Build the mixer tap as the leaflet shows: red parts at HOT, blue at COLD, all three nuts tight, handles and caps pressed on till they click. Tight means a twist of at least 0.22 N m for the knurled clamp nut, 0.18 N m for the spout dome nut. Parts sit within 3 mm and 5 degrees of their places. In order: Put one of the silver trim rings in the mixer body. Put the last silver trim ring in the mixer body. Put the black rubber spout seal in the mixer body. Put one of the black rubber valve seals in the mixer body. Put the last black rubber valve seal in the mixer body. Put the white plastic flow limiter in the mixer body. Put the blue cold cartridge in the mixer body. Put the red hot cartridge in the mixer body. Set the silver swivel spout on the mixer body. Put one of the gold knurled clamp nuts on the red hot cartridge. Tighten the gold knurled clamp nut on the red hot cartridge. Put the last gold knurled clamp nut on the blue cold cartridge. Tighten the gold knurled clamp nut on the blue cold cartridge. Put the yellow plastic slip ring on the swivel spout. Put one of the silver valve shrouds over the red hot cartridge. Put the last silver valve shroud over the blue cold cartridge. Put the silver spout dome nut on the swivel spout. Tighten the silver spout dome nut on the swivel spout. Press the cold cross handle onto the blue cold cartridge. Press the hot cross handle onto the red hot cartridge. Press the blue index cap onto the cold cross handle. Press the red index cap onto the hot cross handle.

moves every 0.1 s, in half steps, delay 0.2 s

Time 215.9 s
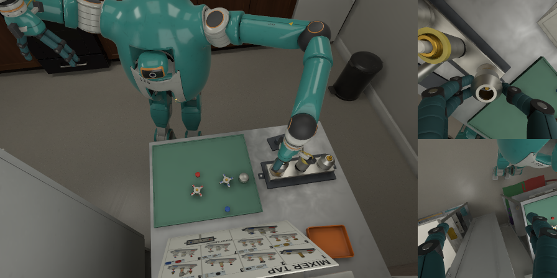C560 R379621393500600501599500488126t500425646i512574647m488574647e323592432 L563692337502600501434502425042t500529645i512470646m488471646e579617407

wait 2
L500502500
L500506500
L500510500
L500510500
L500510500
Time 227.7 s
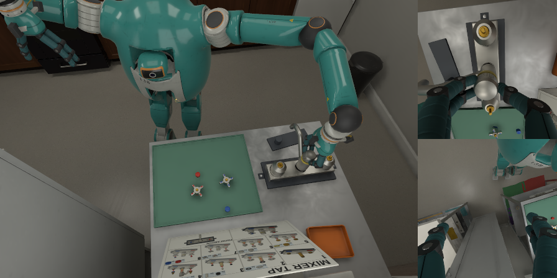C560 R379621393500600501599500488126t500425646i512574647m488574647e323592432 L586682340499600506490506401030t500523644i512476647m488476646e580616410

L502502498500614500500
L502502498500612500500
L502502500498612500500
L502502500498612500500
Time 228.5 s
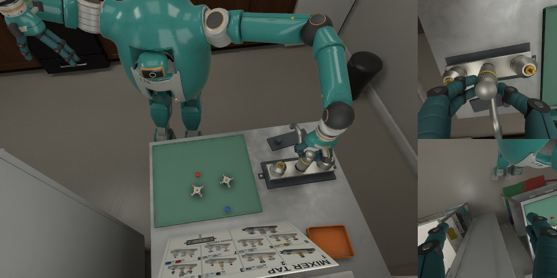C560 R379621393500600501599500488126t500425646i512574647m488574647e323592432 L586683341504600503400504509030t500523645i512476646m488477646e581615413

L502502498498614500500
L502502498498604500500
L500502498500566500500
L500502498500524500500
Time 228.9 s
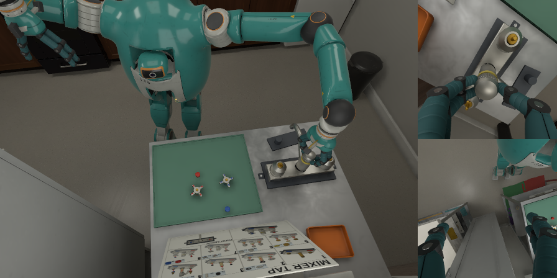C560 R379621393500600501599500488126t500425646i512574647m488574647e323592432 L586683341503600499448503585030t500523645i512476646m488477646e582615415

hold
hold
L500500500500500500500
hold
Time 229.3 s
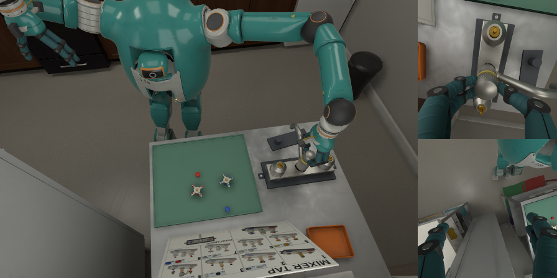C560 R379621393500600501599500488126t500425646i512574647m488574647e323592432 L586683341503600498476502597030t500523645i512476646m488477646e582615416

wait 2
L500500498t500475490i500523491m500522492
L498502498500496500500t500489497i500510497m500510497
L498502498500490500500t500501500i500499500m500499500
L498502498500478502500t500502500i500498500m500498500
L500502498502442502500t500502500i500497500m500497500
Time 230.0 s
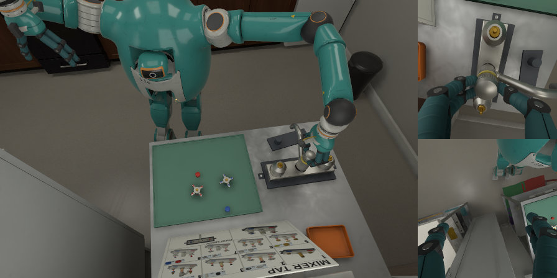C560 R379621393500600501599500488126t500425646i512574647m488574647e323592432 L586683341503600499476502597030t500524645i512476646m488477646e582615416

L500502498502404502500t500502500i500497500m500497500
L501500496502386502500i500497500
L500500498501384504500
L500500498501384504500t500501499i500499500
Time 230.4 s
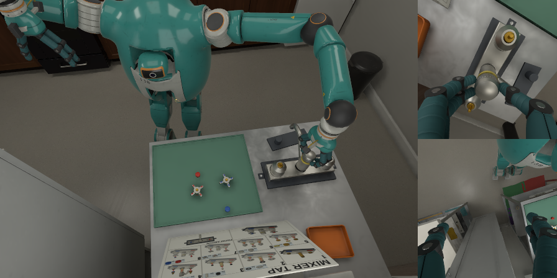C560 R379621393500600501599500488126t500425646i512574647m488574647e323592432 L586683341502600500438501578037t500527645i512473647m488473646e582615415

L500500500502384502500
L500500500502384500500t500500499
L500500498500382498500t500500501m500499500
L502500498500384498500t500501501
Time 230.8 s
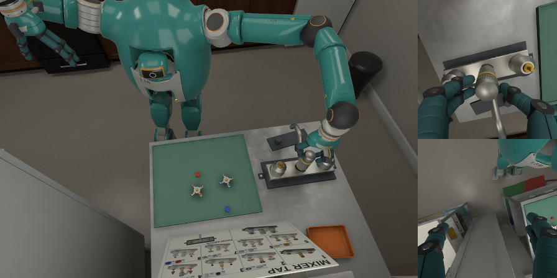C560 R379621393500600501599500488126t500425646i512574647m488574647e323592432 L586683340500600502401500515040t500528645i512471647m488472647e581616414

L502502500500384500500e499494496
L500502500500382500500
L500498498500382500500
L502500500500384500500
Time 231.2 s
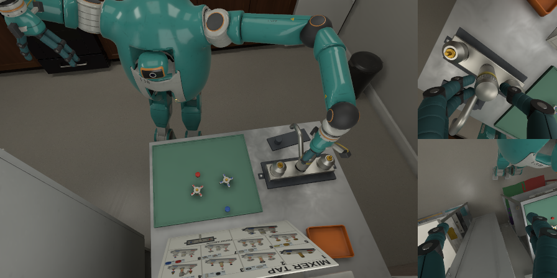C560 R379621393500600501599500488126t500425646i512574647m488574647e323592432 L586683340500600502432501427041t500529645i512471647m488471647e581616413

L502500500502382500500
L502500500502382500500
L500500500500384500500
L500502502500384500500
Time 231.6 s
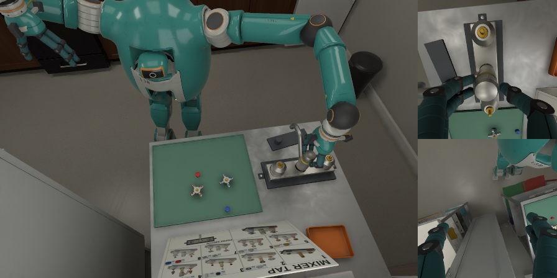C560 R379621393500600501599500488126t500425646i512574647m488574647e323592432 L587683340500600502512502401041t500529645i512471647m488471647e581616413

L500500502502384500500
L502500500502384500500
L500500500500384500500
L500500502500384498500e498490498
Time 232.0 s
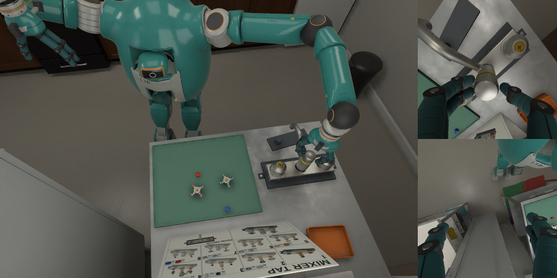C560 R379621393500600501599500488126t500425646i512574647m488574647e323592432 L587683340500600502583501444041t500529645i512471647m488471647e581616413

L500500502502384500500
L500498500500382500500
L500502502500382500500
L500500500500382500500
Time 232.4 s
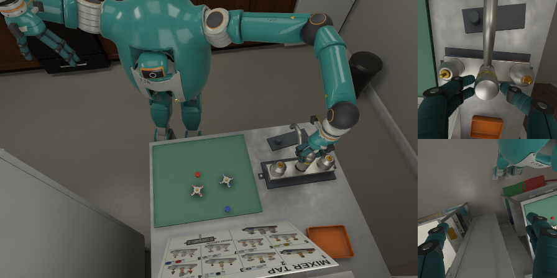C560 R379621393500600501599500488126t500425646i512574647m488574647e323592432 L587683340500600502596500527041t500529645i512471647m488471647e581614413

L500500500502392500500
L500500500502432500500
hold
L500500502500496500500
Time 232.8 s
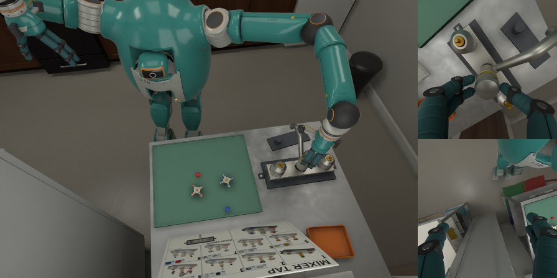C560 R379621393500600501599500488126t500425646i512574647m488574647e323592432 L587683340500600502544499590041t500529645i512471647m488471647e581615413

hold
L500500500
L500500500500502500500t500497500i500504500m500504500
L500500500500506500500t500492500i500507500m500507500
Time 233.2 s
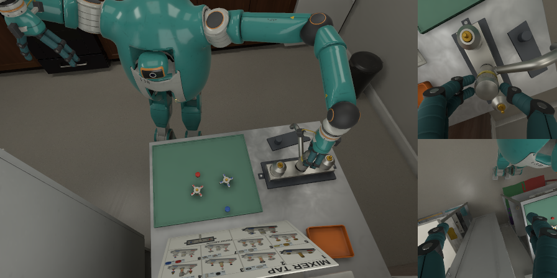C560 R379621393500600501599500488126t500425646i512574647m488574647e323592432 L586683341500600502533498594041t500529645i512471647m488471647e581615414

L500500500500514500500t500493499i500506499m500506499
L500500500500532500500t500482494i500514496m500514496
L500500498500552500500t500472487i500522491m500521492
L500500498498578500500t500471487i500524491m500523492
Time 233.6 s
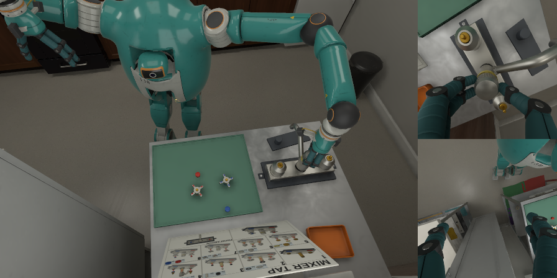C560 R379621393500600501599500488126t500425646i512574647m488574647e323592432 L586683341500600502540498591033t500526645i512475647m488475647e581615414

L500500498498600500500t500470487i500525491m500523492
L500498498500610500500
L500498498500612500500
L500500498500614502500
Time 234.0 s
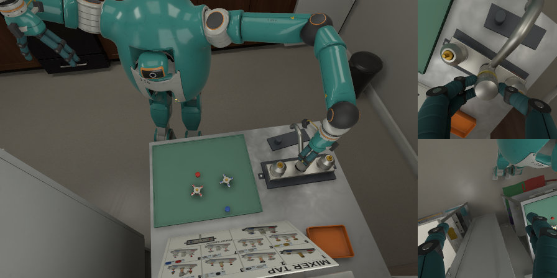C560 R379621393500600501599500488126t500425646i512574647m488574647e323592432 L587683341500600501581499559030t500524644i512476646m488477646e581615414

L500498498500612500500
L500498498498614500500e498494498
L500500500498614500500
L500500500500614500500
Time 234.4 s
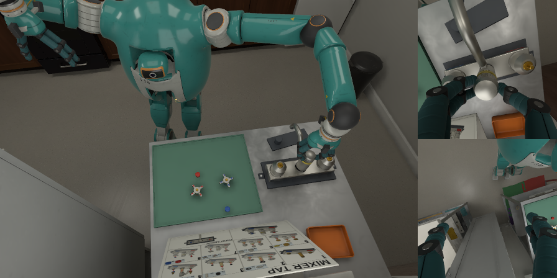C560 R379621393500600501599500488126t500425646i512574647m488574647e323592432 L587683340500600502596500471030t500523644i512476646m488476646e581616413

L500500500500612500500
L500500500500612500500
L500498500498612500500
L502500500498612500500
